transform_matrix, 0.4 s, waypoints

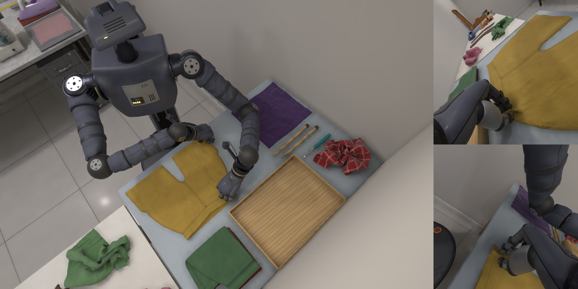R 269 202 816, 0 0 -100, -41 91 0, 7, tips 15 33 125, 21 52 126, 4 58 125, -12 53 122, -28 60 110. L 535 244 817, 0 0 -100, -48 88 0, 7, tips 16 -33 125, 21 -54 126, 4 -56 125, -12 -55 122, -28 -60 110. Base. Camera 871 203 1835, -48 4 -88, 23 97 -8
right matrix: -0.910 -0.414 -0.003 0.269 -0.414 0.910 0.001 0.202 0.002 0.002 -1.000 0.816; gripper: 0.007; thumb: 0.015 0.033 0.125; index: 0.021 0.052 0.126; middle: 0.004 0.058 0.125; ring: -0.012 0.053 0.122; little: -0.028 0.060 0.110
left matrix: -0.875 -0.483 0.004 0.535 -0.483 0.875 -0.002 0.244 -0.003 -0.004 -1.000 0.817; gripper: 0.007; thumb: 0.016 -0.033 0.125; index: 0.021 -0.054 0.126; middle: 0.004 -0.056 0.125; ring: -0.012 -0.055 0.122; little: -0.028 -0.060 0.110
base: 0.000 0.000 0.000

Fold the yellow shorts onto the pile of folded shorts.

right matrix: -0.910 -0.414 -0.003 0.271 -0.414 0.910 0.000 0.200 0.003 0.002 -1.000 0.814; gripper: 0.000; thumb: 0.015 0.036 0.124; index: 0.021 0.048 0.125; middle: 0.004 0.050 0.125; ring: -0.012 0.047 0.122; little: -0.027 0.050 0.109
left matrix: -0.876 -0.483 0.001 0.535 -0.483 0.876 0.000 0.243 -0.001 -0.001 -1.000 0.815; gripper: 0.000; thumb: 0.015 -0.035 0.124; index: 0.021 -0.048 0.125; middle: 0.004 -0.050 0.125; ring: -0.012 -0.047 0.122; little: -0.028 -0.049 0.110
